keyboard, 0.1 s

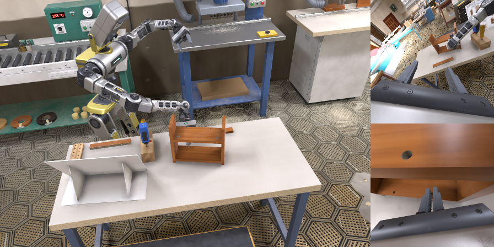R -59 1132 1273, 9 70 -70, -99 0 -13, 6. L -49 778 1773, 29 36 -89, -74 67 2, 70. Base. Camera 1194, -4 62 79, 100 7 0

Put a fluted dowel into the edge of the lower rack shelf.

R> a1 f1 x6
